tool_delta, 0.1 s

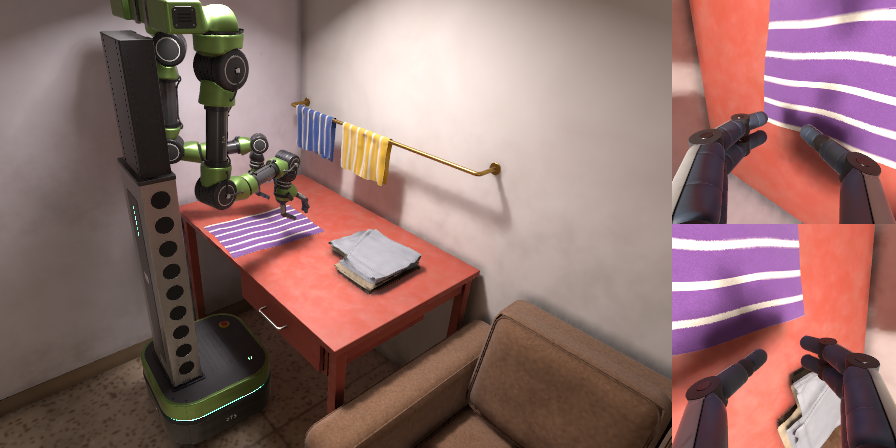R -116 843 1654, 42 86 28, 74 -50 45, 36, tips 0 -27 145, 12 26 147, -12 26 146. L -248 843 1845, 41 87 29, -69 50 -53, 36, tips 0 27 146, 12 -26 147, -12 -26 147. Base. Camera 1747, 2 47 88, 100 -4 0

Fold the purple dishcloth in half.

R507511524510499505501t500500500i500500499m500501500 L492488525490498494501t500501500i500500500m500499500 B500500500
